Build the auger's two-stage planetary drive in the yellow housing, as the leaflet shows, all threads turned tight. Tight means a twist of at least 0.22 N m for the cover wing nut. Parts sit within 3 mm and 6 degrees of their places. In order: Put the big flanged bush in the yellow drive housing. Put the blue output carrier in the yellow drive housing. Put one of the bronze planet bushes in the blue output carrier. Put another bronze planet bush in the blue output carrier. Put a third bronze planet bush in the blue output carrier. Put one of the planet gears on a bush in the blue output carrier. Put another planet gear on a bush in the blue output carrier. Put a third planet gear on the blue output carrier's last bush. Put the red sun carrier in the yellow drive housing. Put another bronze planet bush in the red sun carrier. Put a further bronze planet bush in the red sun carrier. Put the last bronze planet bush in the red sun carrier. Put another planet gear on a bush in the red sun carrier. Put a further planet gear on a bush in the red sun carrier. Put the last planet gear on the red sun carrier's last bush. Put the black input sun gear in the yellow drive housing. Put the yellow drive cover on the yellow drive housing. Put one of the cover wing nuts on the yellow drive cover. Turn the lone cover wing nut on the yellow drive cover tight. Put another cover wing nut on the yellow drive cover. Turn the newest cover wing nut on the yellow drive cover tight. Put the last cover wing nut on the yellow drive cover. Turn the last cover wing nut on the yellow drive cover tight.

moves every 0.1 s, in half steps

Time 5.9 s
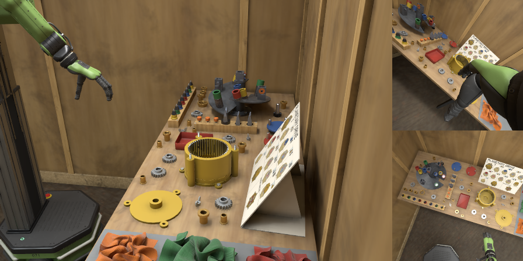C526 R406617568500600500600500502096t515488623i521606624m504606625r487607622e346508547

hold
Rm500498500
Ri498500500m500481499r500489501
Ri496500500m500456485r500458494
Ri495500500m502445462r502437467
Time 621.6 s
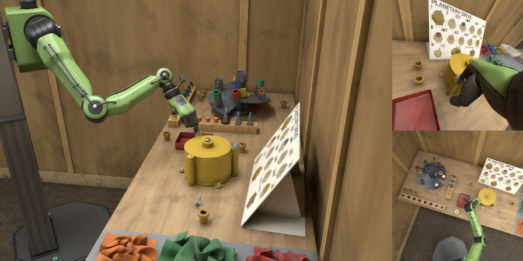C526 R494659590516598512559500419024t515520625i514575626m506544574r490540566e406632573

R547500498500494498500i501496500
R539500477500506498500i501498500
R524502471500510500500i501501500
R512502481i500504500
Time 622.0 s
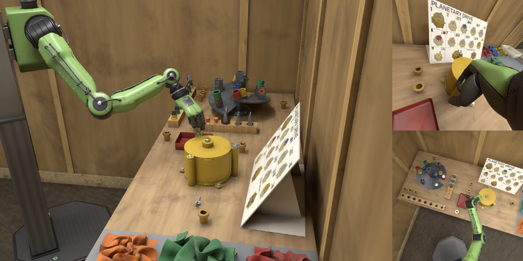C526 R500659587517598512557500418020t515520625i516568625m506544574r490540566e410630575

Ri500506500
Ri499506500
R501502496i499507501
Ri499506501
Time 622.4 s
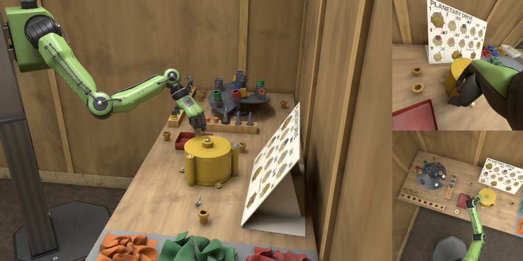C526 R501659587517598511557500418022t515520625i516572625m506544574r490540566e410629575

Ri499506501
R500500500
R498500498500502500500
R497500494500506500500
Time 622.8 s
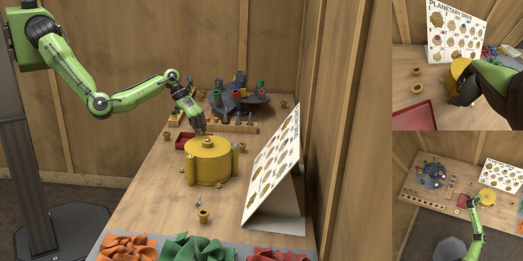C526 R501659586517598511556500417024t515520625i515574626m506544574r490540566e410629575

R495500489500508500500
R493500489500506500500
R491500491500506500500i499502499
R491500491500506500500i499501499
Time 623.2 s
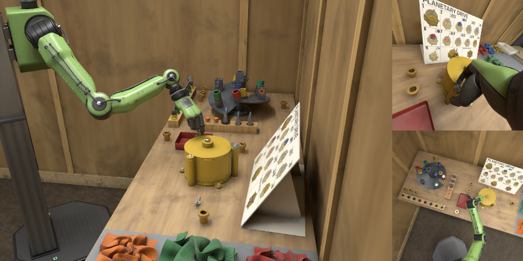C526 R499659584518598511552500414024t515520625i515575625m506544574r490540566e409629574

R491500493500506500500
R489498495500506500500i499500500
R486498496500506500500
R486498496
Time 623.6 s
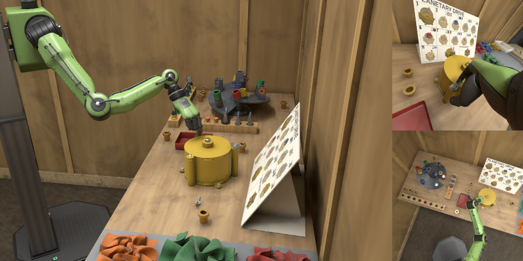C526 R497659583518598510549500413024t515520625i515575625m506544574r490540566e409629573

R488500500500502500500i499499500
R488500502500502500500i499498500
R487500504
R487498504i499497500
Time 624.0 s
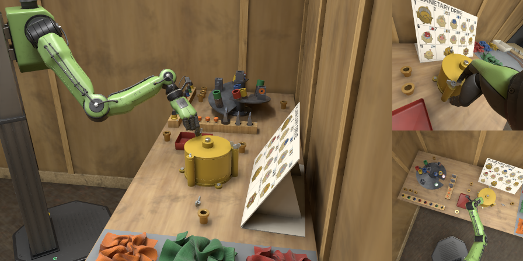C526 R495659583518598510548500412025t515520625i514576625m506544574r490540566e407630572

R489498507i500496500
R489500509500498500500i500495500
R491500511
R492500513500496500500i500494500
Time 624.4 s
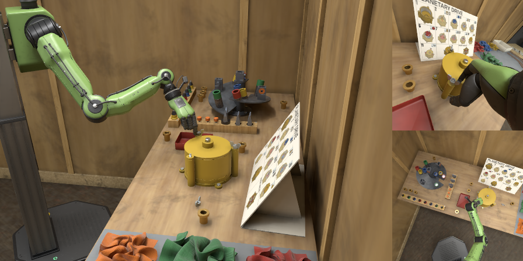C526 R493659585518598510549500413025t515520625i514576626m506544574r490540566e406631571

R494498513500496500500i501494499
R496500514500494500500i501493499
R498500514500494500500
R500498514500494500500i501494499
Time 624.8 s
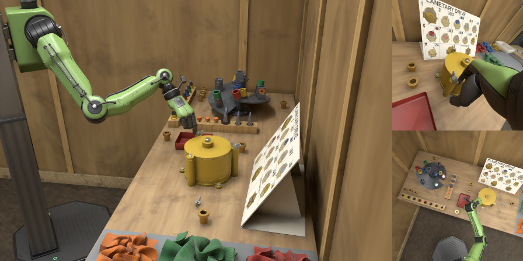C526 R492659587517598511552500415024t515520625i515574626m506544574r490540566e405632572

R502498514500494500500
R506498515500492500500
R508498513500492498500
R510498513500492498500i501494499
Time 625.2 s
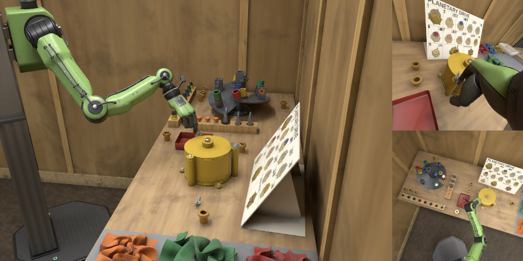C526 R493659588517598511556500417023t515520625i514573625m506544574r490540566e405632573

R512498514
R500500500500502500500
hold
Ri502496500
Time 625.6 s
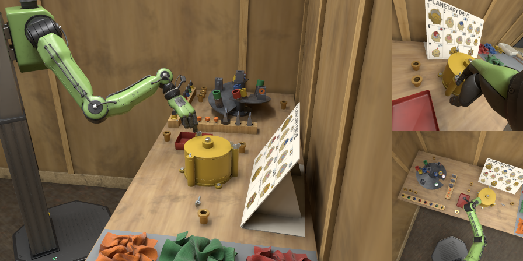C526 R493660589517598511556500417021t515520625i516569624m506544574r490540566e405632573

Ri500502501
Ri499504501
hold
Ri499504500
R504498499500502500500
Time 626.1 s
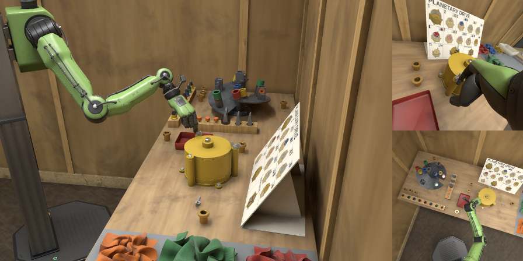C526 R493659589517598511556500417023t515520625i515572625m506544574r490540566e405632573

R506498497
R512498504500498500500
R515498510500494500500i500503500
R515500512500494500500i501504501
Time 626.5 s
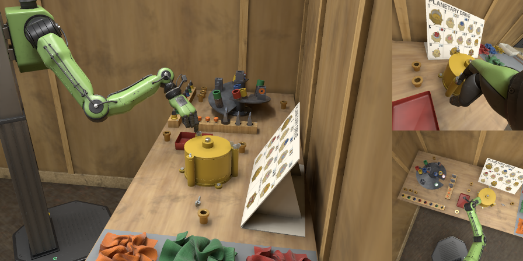C526 R494659589516598512556501417023t515520625i514572625m506544574r490540566e407632574

hold
hold
Ri502504501
hold
hold
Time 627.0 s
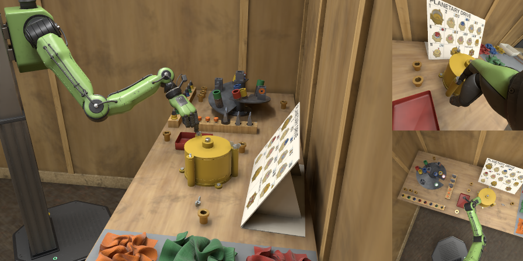C526 R494659589516598512556501417023t515520625i514573625m506544574r490540566e407632574

R519500512500492498500
R524500515500490498500i503504500
R526500517
R524500517502492496500
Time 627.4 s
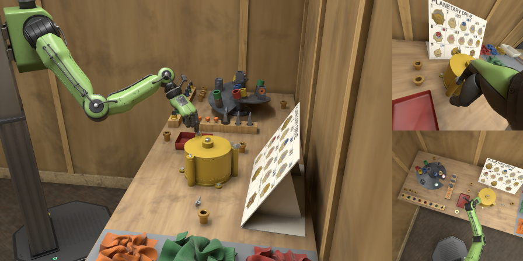C526 R494659589515598512558501418023t515520625i514572625m506544574r490540566e407631575

R524500517
hold
Ri504505501
hold
hold
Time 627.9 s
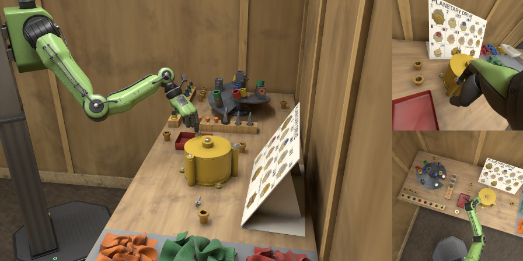C526 R494659589515598512558501418023t515520625i514573625m506544574r490540566e407632575

hold
Ri505505502
hold
hold
Ri506505501
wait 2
R507494507501502496500t500504499i502497500
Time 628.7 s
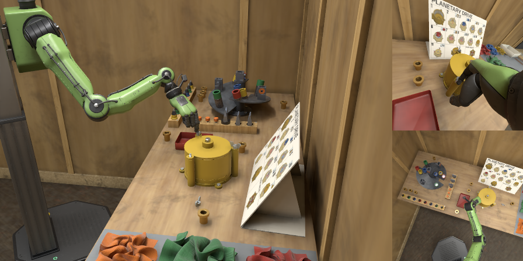C526 R494659589515598512557501418023t515520625i514573626m506544574r490540566e407631575

R494486499501510496500t501509499i502492499m500500499r500500499
R502462500498506500500t501512497i502487497m500500497r500500497
R514444504498498504500t501511497i501488497m500500497
R533444510495486505500t500508498i500492498m500500497r500500497
